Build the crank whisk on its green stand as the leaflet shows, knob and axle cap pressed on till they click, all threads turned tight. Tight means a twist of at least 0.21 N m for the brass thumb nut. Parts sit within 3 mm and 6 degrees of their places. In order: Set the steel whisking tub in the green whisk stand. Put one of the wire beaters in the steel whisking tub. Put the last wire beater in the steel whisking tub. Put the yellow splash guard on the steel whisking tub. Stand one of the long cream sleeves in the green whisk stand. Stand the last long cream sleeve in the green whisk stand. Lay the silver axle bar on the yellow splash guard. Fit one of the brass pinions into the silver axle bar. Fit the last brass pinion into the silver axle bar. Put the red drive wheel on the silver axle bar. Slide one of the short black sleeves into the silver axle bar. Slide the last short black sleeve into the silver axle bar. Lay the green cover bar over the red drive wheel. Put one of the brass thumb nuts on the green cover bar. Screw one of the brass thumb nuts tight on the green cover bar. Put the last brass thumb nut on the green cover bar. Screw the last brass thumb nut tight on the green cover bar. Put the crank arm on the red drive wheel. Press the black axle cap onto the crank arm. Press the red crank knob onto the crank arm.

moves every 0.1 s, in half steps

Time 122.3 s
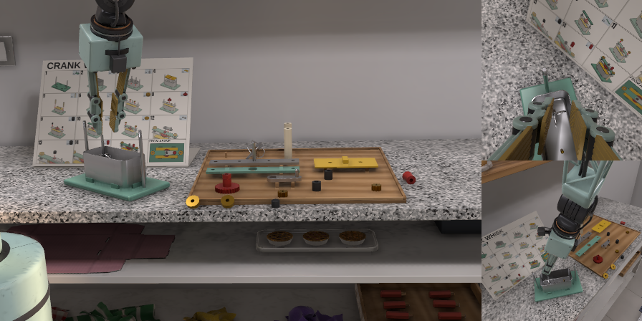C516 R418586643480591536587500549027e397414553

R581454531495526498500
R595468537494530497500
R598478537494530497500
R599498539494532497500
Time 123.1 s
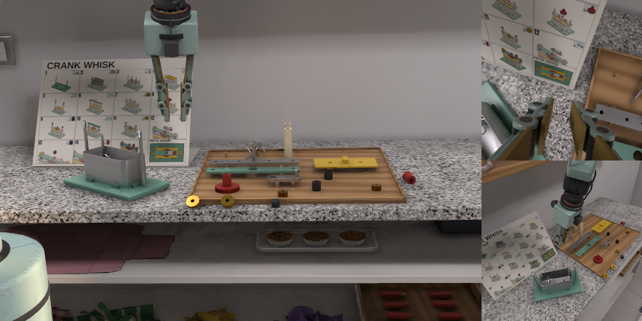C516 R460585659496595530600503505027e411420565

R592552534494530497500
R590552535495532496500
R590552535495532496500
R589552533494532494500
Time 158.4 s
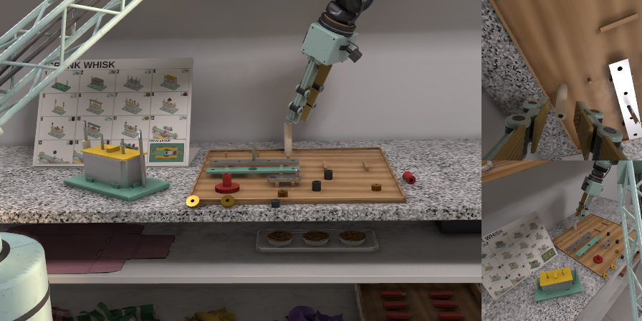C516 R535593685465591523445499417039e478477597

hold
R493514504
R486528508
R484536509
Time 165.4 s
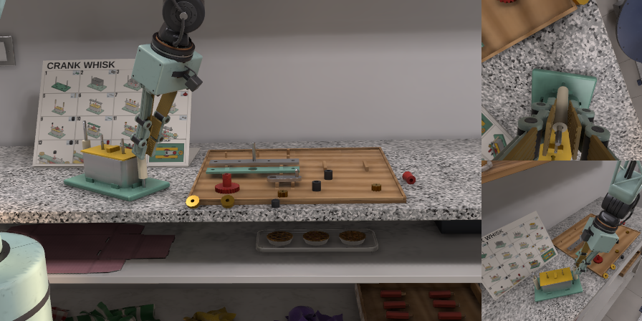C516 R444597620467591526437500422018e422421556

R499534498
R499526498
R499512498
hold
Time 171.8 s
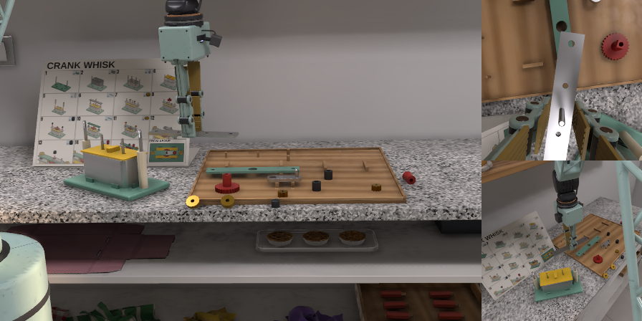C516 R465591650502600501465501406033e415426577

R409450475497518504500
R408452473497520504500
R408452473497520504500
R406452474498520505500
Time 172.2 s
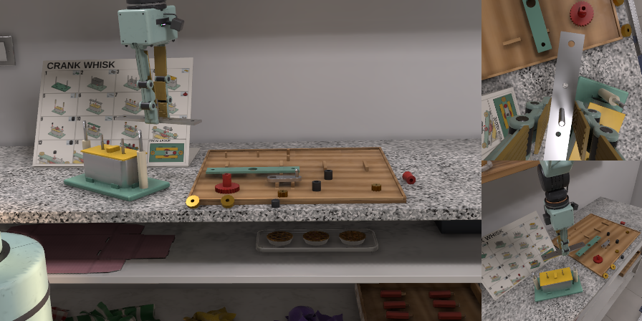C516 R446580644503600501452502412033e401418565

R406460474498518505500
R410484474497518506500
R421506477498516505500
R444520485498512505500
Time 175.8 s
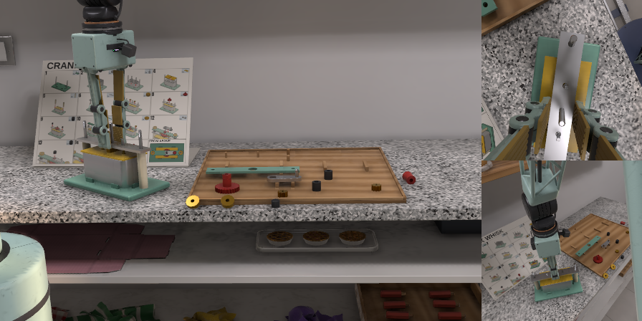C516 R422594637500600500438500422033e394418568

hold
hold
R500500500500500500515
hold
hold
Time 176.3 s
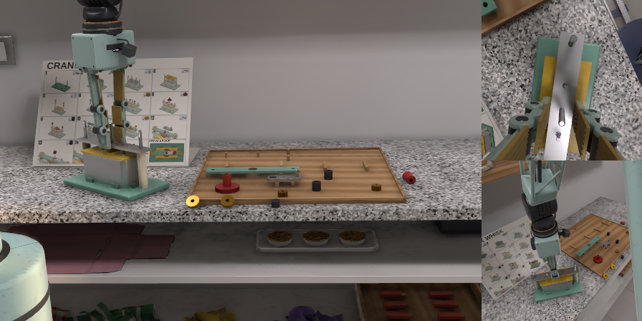C516 R422594637500600500438500422038e394418568

hold
hold
hold
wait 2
R500480500
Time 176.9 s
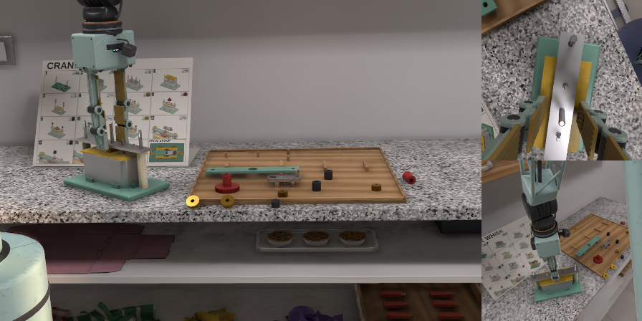C516 R422593637500600500438500422048e394418568

R500458500
R502438499
R509434500
R537430493
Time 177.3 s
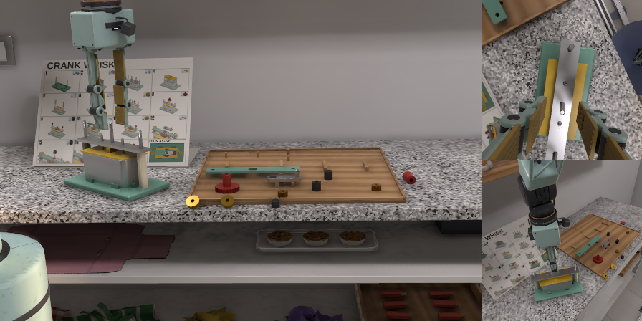C516 R423580637500600500438501422048e391415559

R567434489
R589448483498498501500
R601466481
R610492481499498498500
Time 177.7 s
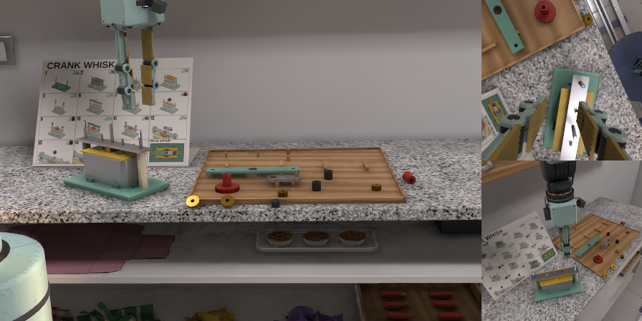C516 R443570633499600501438500421048e394414552

R609512479498498496500
R609528479
R608532480497498495500
R610534481
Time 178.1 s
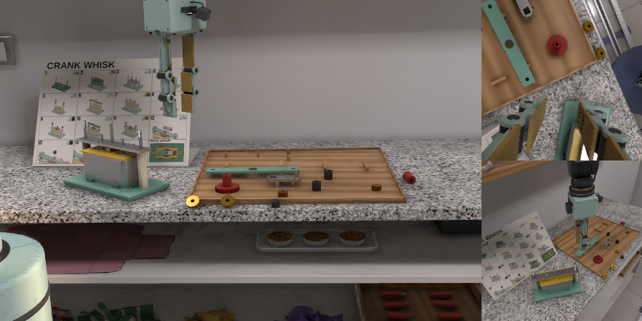C516 R463574630498600501440499420048e407417557

R608534480
R609534479499498494500
R609534479
R609534479
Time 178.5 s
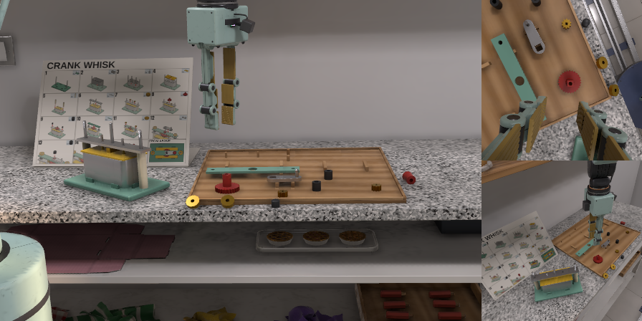C516 R489582625498600500441499420048e422422562

R608534480500498496500
R607534478
R608534477
R609534479499498494500
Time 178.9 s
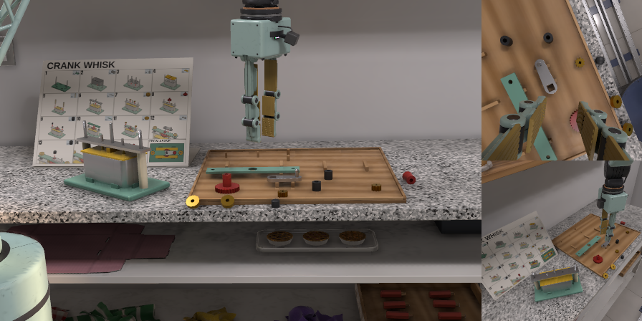C516 R512589621498600500441499419048e438430565

R609534479
R609534479
R608534480500498496500
R608536480
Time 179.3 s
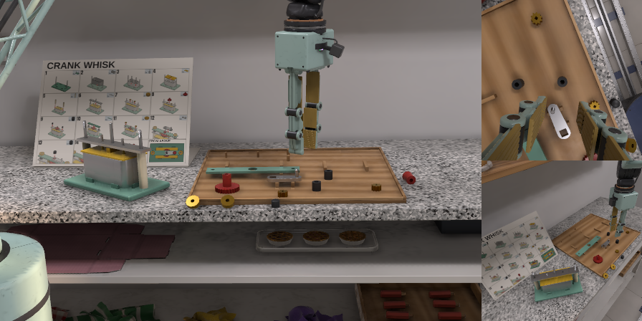C516 R535596617498600500443498418048e454439567

R609536479
R609536479501498493500
R608536480
R600532479
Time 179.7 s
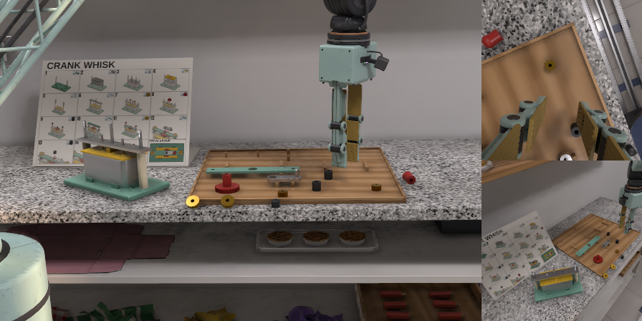C516 R557603612498600500443499418048e470451567

R592530481500498496500
R572524486
R550518491
R523508496
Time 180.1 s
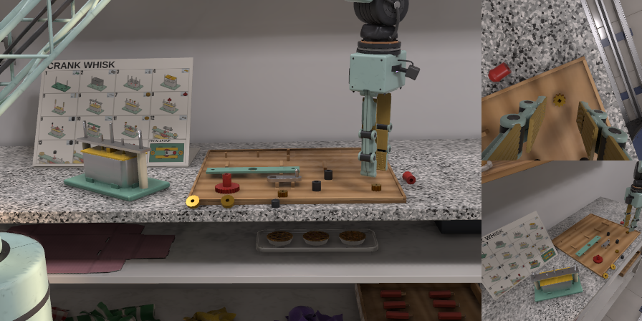C516 R571607610498600500444499417048e481460567

hold
hold
R502500499
hold
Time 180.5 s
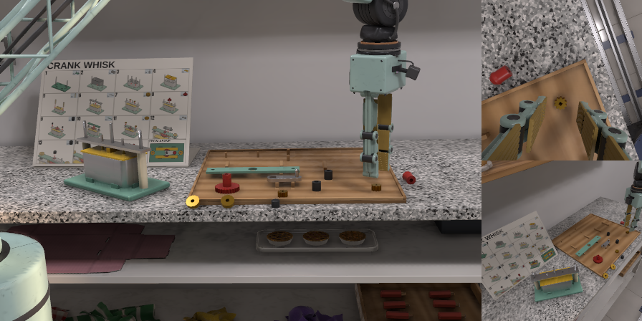C516 R571607610500600500444500417048e481460567

hold
R500512500500496500489
R501524502500494500500
R504534503500494500500
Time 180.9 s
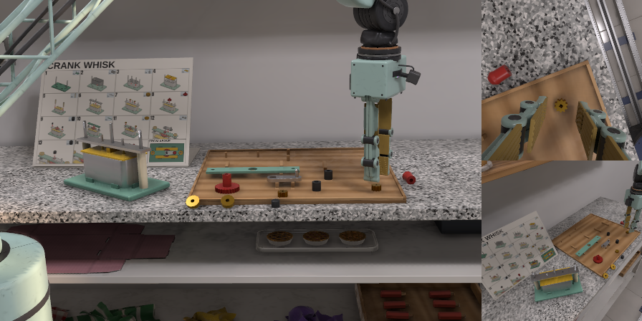C516 R572610610500600500447500415040e482461567

R501534502500494500500
R500532500
R500524500
R500512500
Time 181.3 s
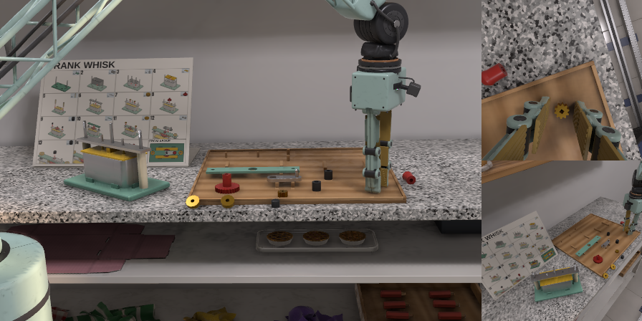C516 R572616610500600500448499414037e485464569

hold
hold
hold
R500500500502498499463
hold
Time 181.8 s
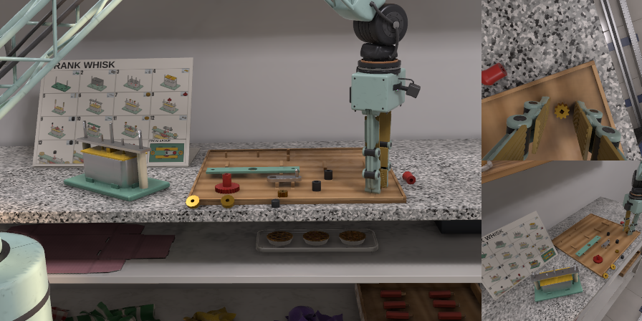C516 R572617610500600500449500414037e484464568

R502498499500500500500
hold
R500500500
hold
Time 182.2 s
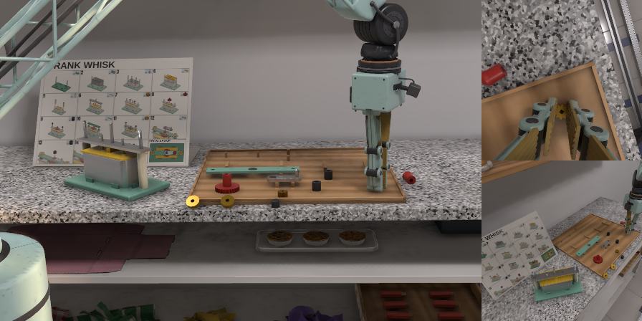C516 R572617610500600500449500414016e485464568

hold
hold
R490484503
R473470505500498500500
R443464513500496500500
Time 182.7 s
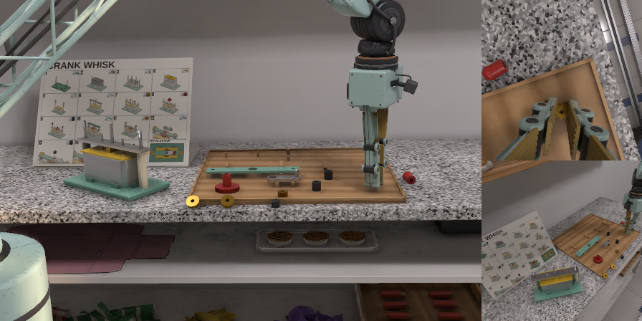C516 R569613611500600500449500414016e482461568

R417470518498494501500
R401468523498492501500
R396464523499492503500
R393466522500492504500
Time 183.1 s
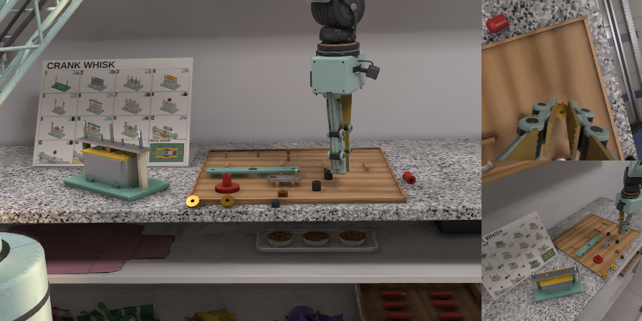C516 R552607614502600500453501412016e467449569

R393468522498492505500
R394466524498492505500
R394466524498492505500
R393466522498492505500
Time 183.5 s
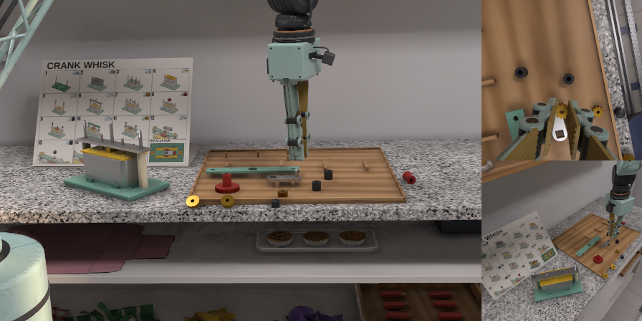C516 R526599620503600500459501409016e451438569

R393468522498492505500
R396468523500492504500
R396466523501494506500
R393466522499494507500
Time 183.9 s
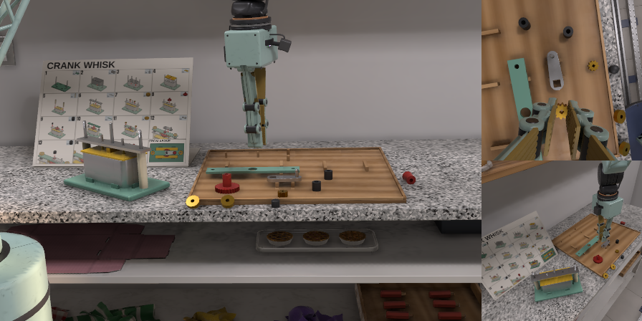C516 R504592624503600500464501407016e434429567

R393468522498492505500
R394468524500492504500
R394466524500492504500
R393468525499492507500
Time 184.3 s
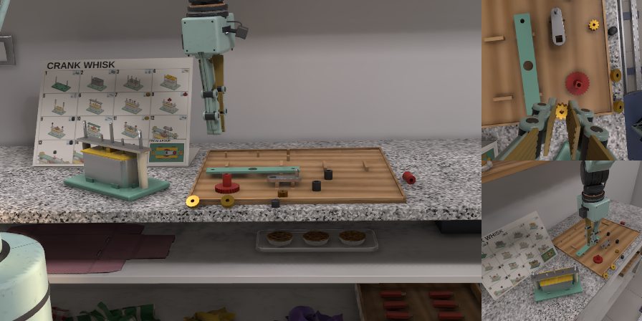C516 R481585629503600500470501405016e418422564

R393472525499492507500
R394474524500492504500
R393476525500492504500
R391478526501492506500
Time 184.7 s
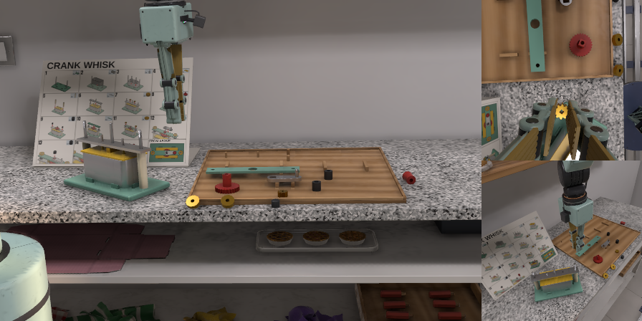C516 R457579634503600500476501403016e404417560

R391480526499492507500
R390482524499492507500
R391484526501492506500
R390486524501492506500
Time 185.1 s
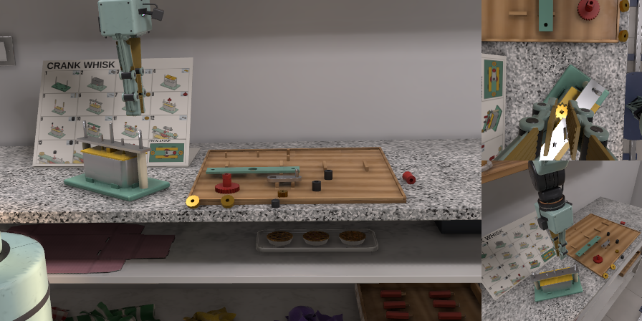C516 R437576638503600500481500402016e393415557

R394492524501492506500
R418520520
R446548514501496506500
R474556507
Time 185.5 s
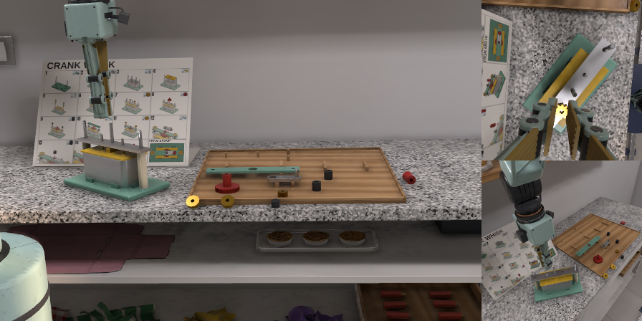C516 R416579643502600499486500401016e388415560

R492542502
R501524502
hold
hold
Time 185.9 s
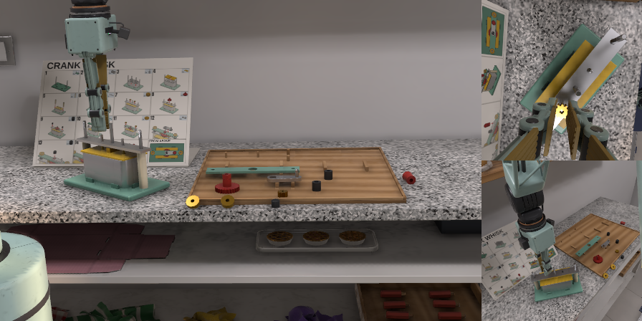C516 R415585643500600500486500401016e389416564

R500500500
R500502500
R501508502500502500500
R501512502
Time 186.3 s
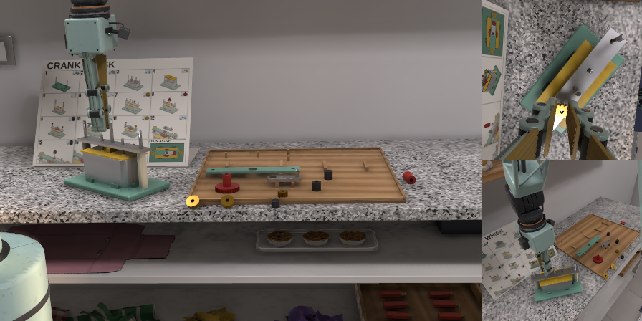C516 R415586643500600500485500401016e389416565

R501514502500502500500
R500512500
R500508500
hold
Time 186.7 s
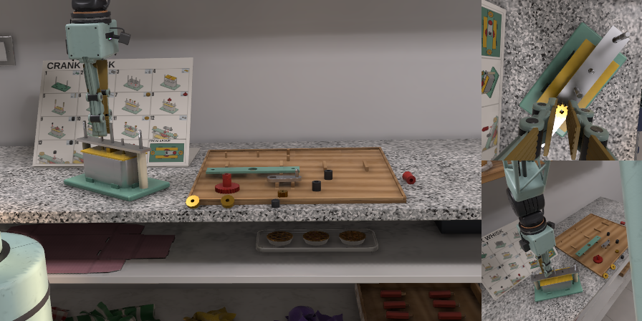C516 R415588643500600500485500401016e390417567

hold
hold
R500506500
R500514500
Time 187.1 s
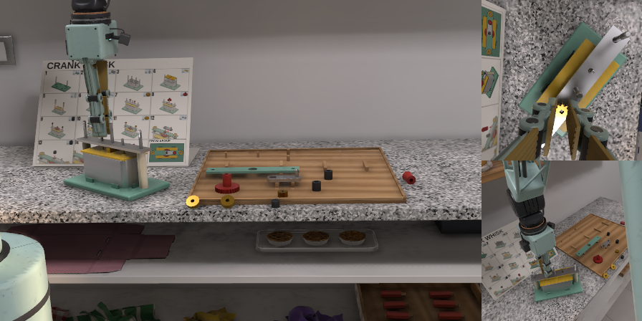C516 R415589643500600500485500401016e390417567

R500516500
R500514500
R500506500500500500500
R500502500
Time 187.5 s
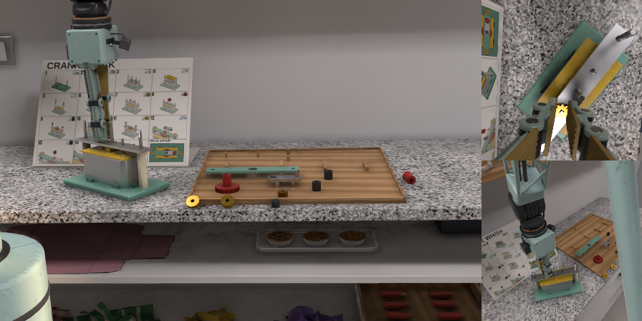C516 R415592643500600500485500401016e391418569

hold
hold
R500500500500500500521
hold
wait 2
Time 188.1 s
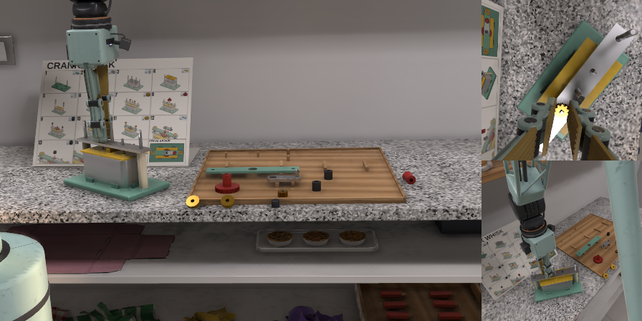C516 R415592643500600500485500401025e391418569

hold
hold
hold
hold
R500480500
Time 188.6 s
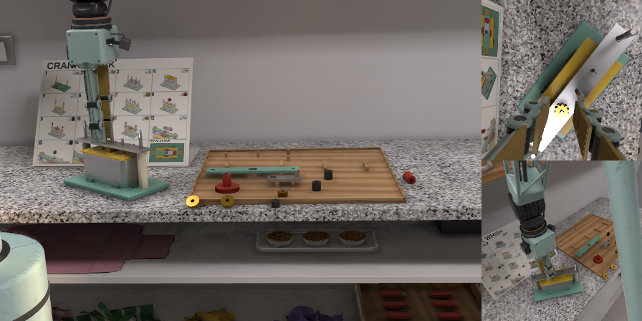C516 R415591643500600500485500401037e391418569

R502458499
R505432497500502500500
R518422495500506500500
R547432481498518501500
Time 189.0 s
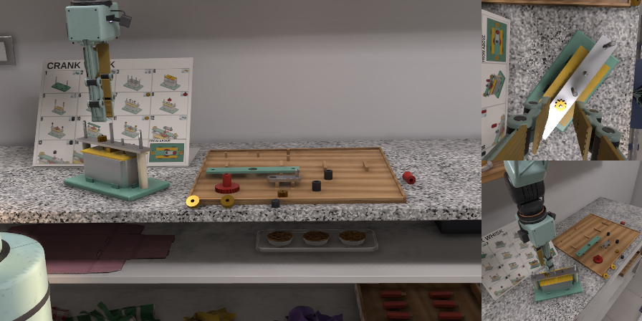C516 R418577642501600501481501402037e388415559

R578452471498530501500
R597470465498536501500
R600478461497536499500
R601490463496536497500
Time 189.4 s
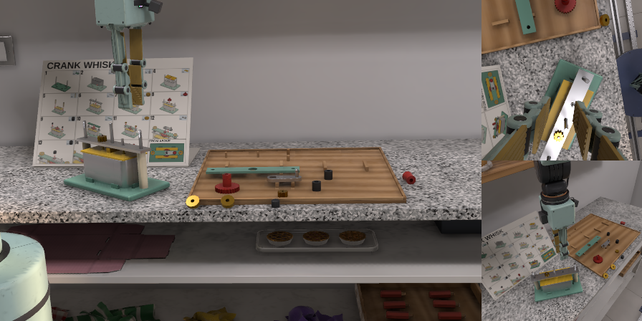C516 R438570635498600501457500410037e393413552

R601504463496536497500
R601516463497536495500
R599530464497536495500
R594542464497534495500
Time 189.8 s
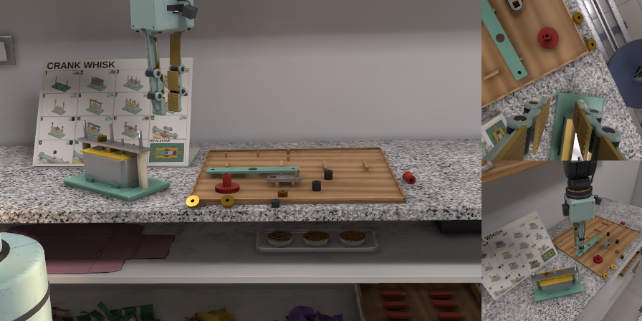C516 R459574627498600501435499424037e402415553

R594548464497534495500
R593550465497534495500
R593552465497532495500
R593552465499532494500
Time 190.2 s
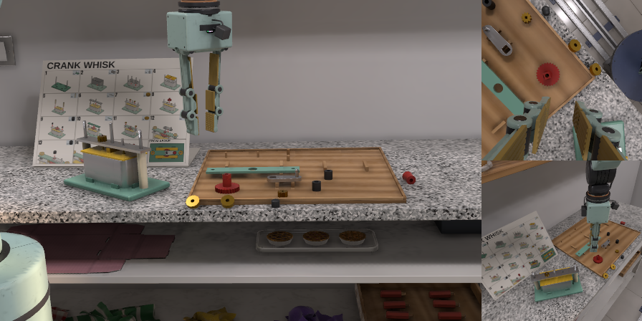C516 R479585620498600500418498443037e416420558

R591552466499532494500
R590552464499532494500
R593552465497534495500
R593550465497534495500
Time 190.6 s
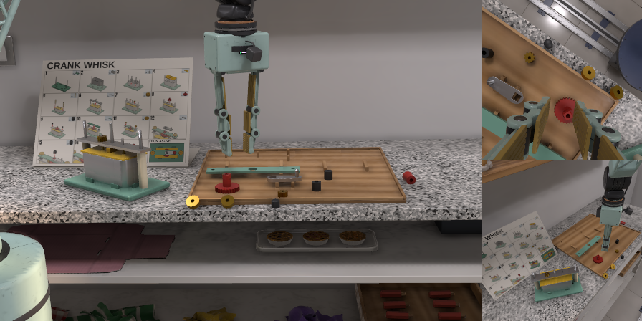C516 R498596612498600500407498464037e432426562

R591552466500532496500
R585548467500530496500
R578544471499526494500
R559534479499520494500
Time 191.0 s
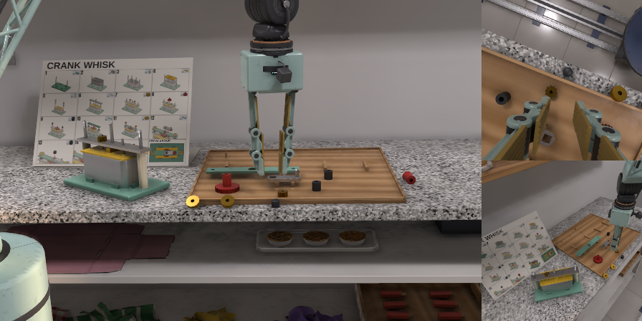C516 R515605606498600500401498484037e447434563

R539522483497514495500
R520512491498508496500
R508504498500502496500
hold
